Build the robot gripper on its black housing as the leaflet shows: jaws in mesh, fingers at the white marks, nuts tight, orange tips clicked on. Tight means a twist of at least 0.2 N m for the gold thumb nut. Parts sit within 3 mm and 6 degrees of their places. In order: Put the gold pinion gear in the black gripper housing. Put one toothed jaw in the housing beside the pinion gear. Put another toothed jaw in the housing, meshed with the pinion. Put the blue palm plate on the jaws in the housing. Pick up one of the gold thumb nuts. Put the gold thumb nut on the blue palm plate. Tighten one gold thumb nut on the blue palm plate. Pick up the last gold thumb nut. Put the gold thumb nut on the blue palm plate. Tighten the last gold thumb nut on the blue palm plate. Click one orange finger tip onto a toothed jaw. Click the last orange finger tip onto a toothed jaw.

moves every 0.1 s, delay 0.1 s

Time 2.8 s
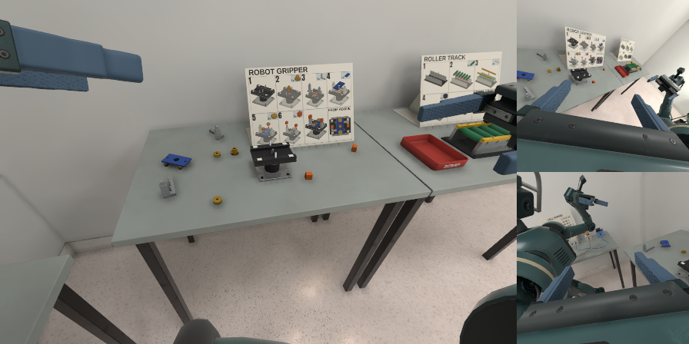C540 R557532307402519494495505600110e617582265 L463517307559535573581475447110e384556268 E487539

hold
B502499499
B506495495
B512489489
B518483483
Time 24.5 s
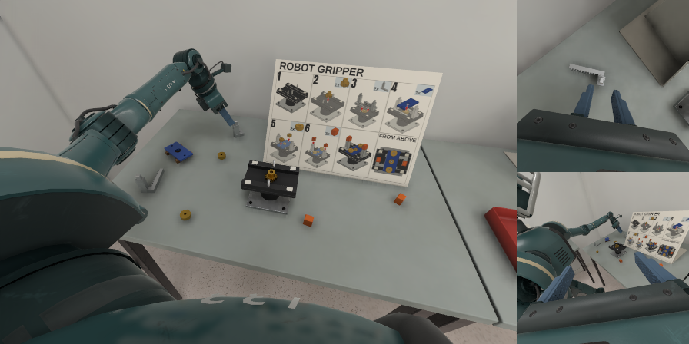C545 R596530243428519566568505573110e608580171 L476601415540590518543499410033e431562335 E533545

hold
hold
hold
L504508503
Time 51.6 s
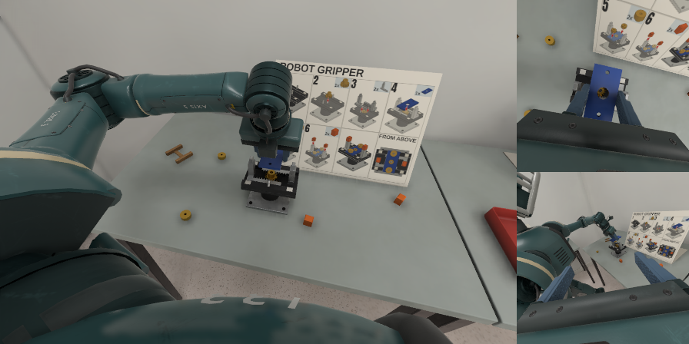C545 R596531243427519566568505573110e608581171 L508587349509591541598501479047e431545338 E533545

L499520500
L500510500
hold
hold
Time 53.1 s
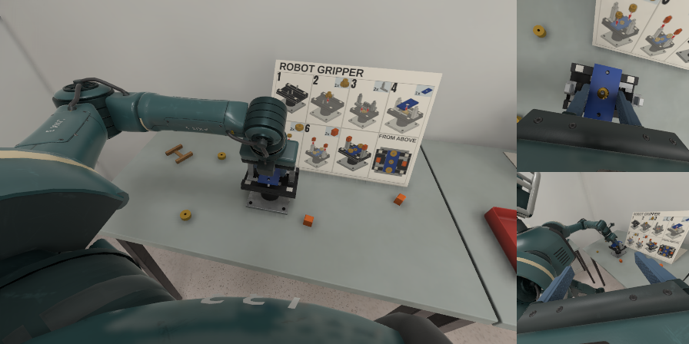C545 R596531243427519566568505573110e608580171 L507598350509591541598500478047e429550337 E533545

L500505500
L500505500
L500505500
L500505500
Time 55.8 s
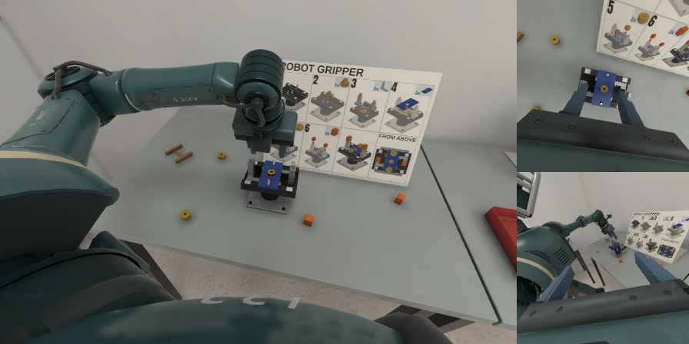C545 R596530243427519566568505573110e608580171 L505582349509591540598500479053e427544337 E533545

L457522487489492501500
L456533486489492501500
L456534485489492501500
L456533485489492501500
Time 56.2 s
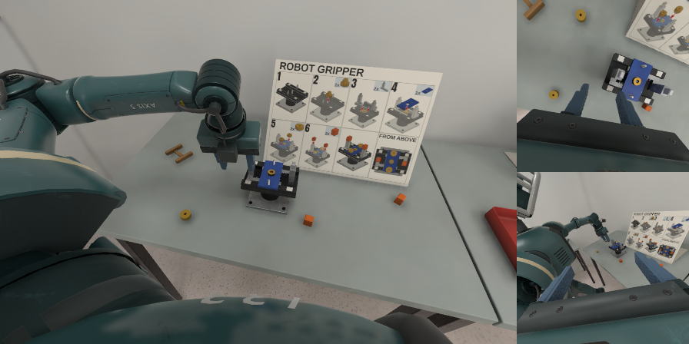C545 R596530243427519566568505573110e608580171 L485590342504597525600498492050e411544329 E533545

L456533485490492501497
L456533485490492501500
L457532485490493500500
L461528486491493500500
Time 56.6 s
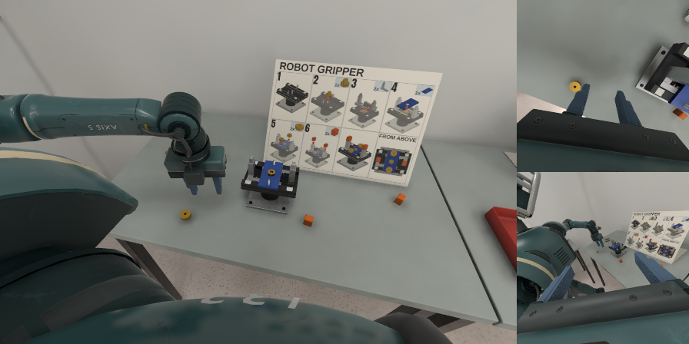C545 R596530243427519566568505573110e608580171 L467604336501599511600498504047e396541315 E533545

L467523487492494501500
L477516490494496501500
L486510494497498500500
L493505497498499500500
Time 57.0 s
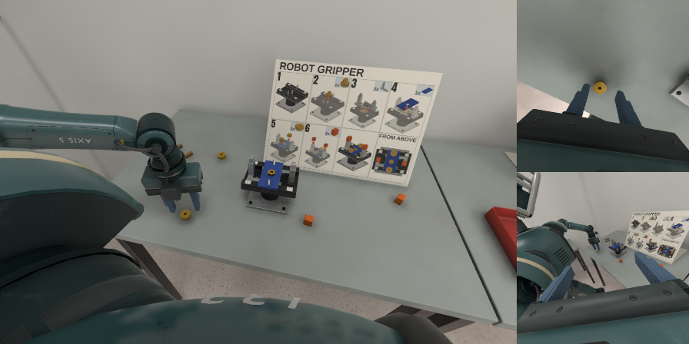C545 R596530243427519566568505573110e608580171 L455612331501600501599499511047e389536305 E533545

hold
hold
hold
hold
L501507500501500501496
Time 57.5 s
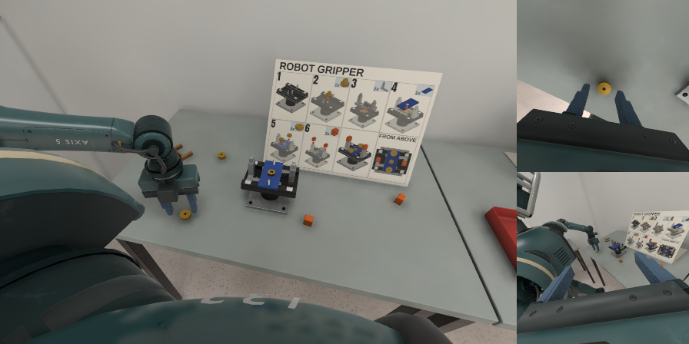C545 R596530243427519566568505573110e608580171 L454613331501600499599500512047e388536304 E533545

L502514499501500501493
L501515499
L500510500
L500505500
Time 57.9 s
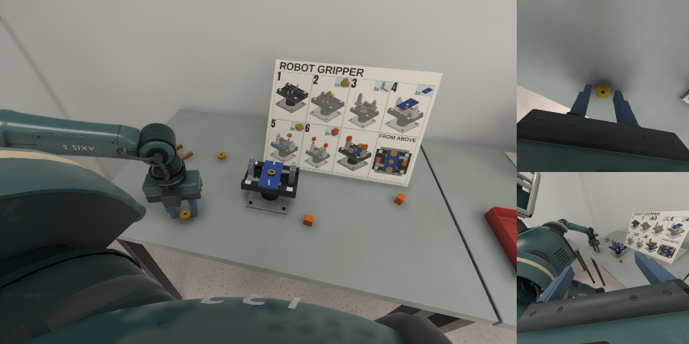C545 R596530243427519566568505573110e608580171 L454617330500600500599500512040e389537306 E533545

hold
hold
L500500500500500500477
hold
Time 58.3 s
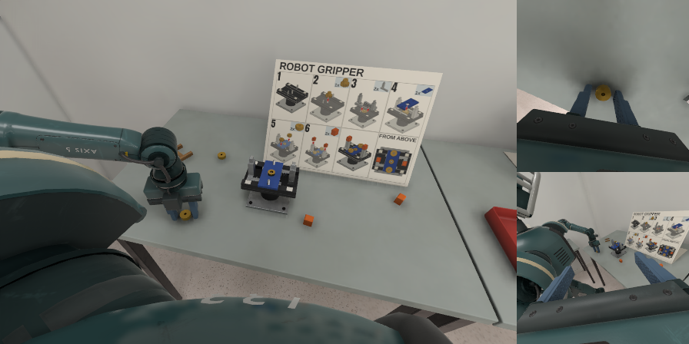C545 R596530243427519566568505573110e608580171 L454619330500600500599500512040e389537306 E533545

hold
hold
hold
hold
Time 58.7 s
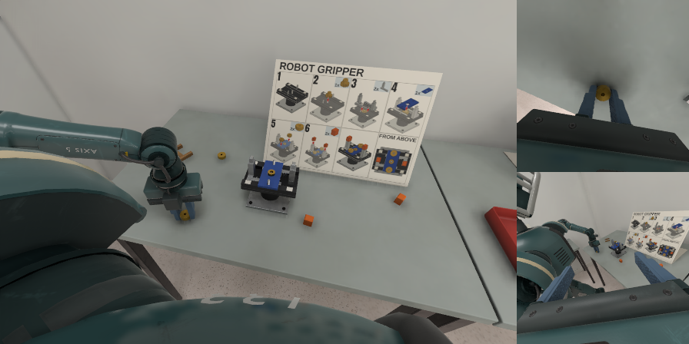C545 R596530243427519566568505573110e608580171 L454619331500600500599500512024e389537306 E533545

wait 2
L504487501501499500500
L510474502501498500500
L522466505500495500500
L534465507499491500500
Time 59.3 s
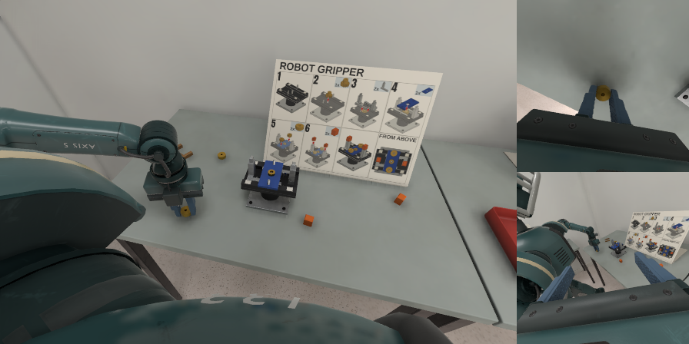C545 R596530243427519566568505573110e608580171 L456613331500600501599500513024e389537306 E533545

L543469509500489500500
L547474509500488500500e535513540
L549478509500488500500
L550480509500488500500
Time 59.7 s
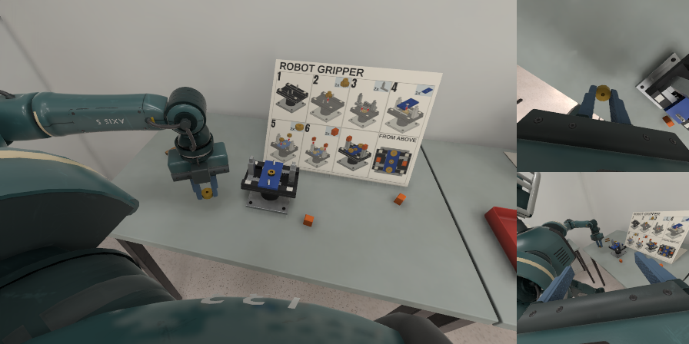C545 R596530243427519566568505573110e608580171 L473600334500600500596500528024e400543320 E533545

L550483508500488499500
L550483509501488499500
L545487508500489500500
L537493507500490500500
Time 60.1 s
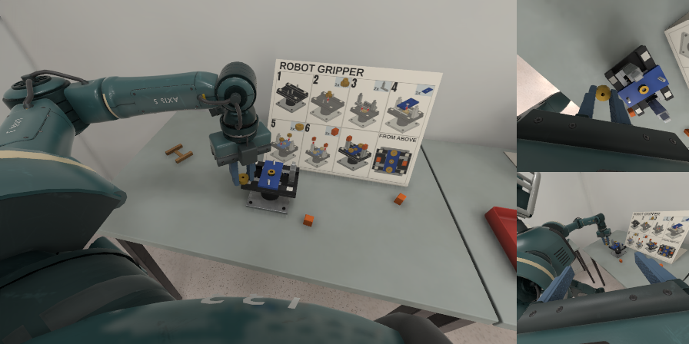C545 R596530243428519566568505573110e608580171 L493592338500600500590500544024e420546334 E533545

L525501505500493499500
L514505503
L506505501
L502502500501499500500
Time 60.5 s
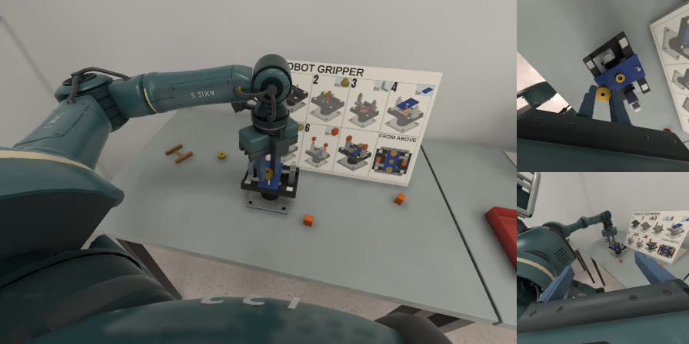C545 R596530243427519566568505573110e608580171 L505592340500600500585500553024e432547338 E533545

hold
L500500500500500500500
hold
hold
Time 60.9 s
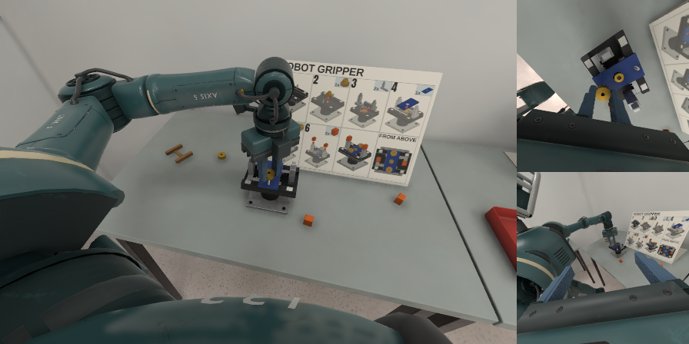C545 R596530243427519566568505573110e608580171 L506592340500600501584500554024e432547339 E533545

hold
L499501500
L500503500499500500500
L500505499
L500506499
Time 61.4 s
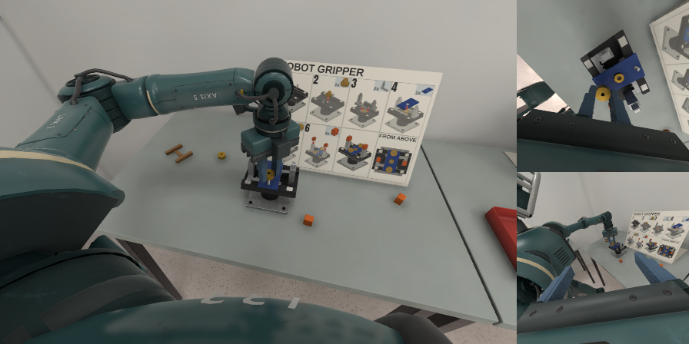C545 R596530243427519566568505573110e608580171 L506593341500600500584500554024e432547339 E533545

L500506500
L500506500
L500506500
L500506500
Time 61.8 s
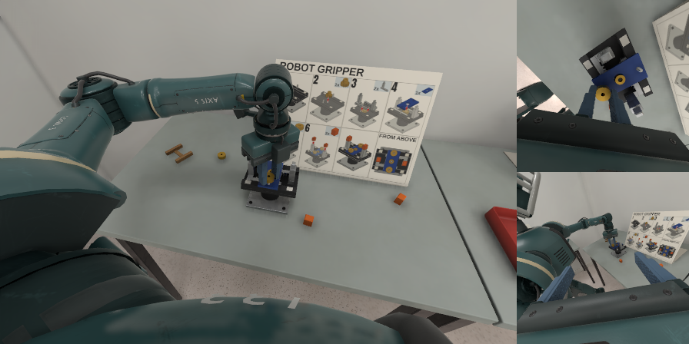C545 R596530243427519566568505573110e608580171 L506595340500600499584500554024e432548338 E533545

L500505500
hold
hold
L500502500500523500490
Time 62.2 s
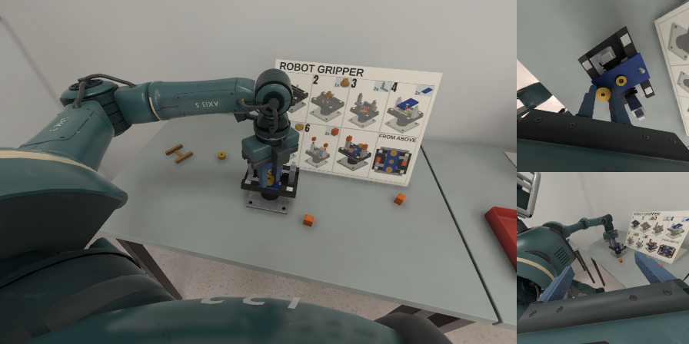C545 R596530243427519566568505573110e608580171 L506597340500600499584500554024e432549338 E533545

L499502500500547500500e500497500
L500502501500557500500
L500502501500557500500
L500502501500557500500
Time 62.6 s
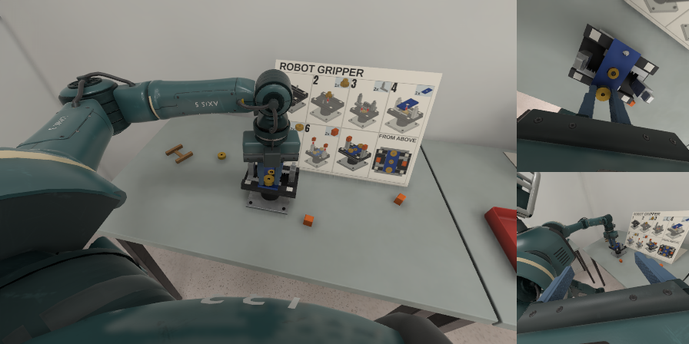C545 R596530243427519566568505573110e608580171 L506597340500600499600500494024e432548338 E533545

L500502501500558500500
L500502501500558500500
L500502501500558500500
L501502500500558500500e501495501
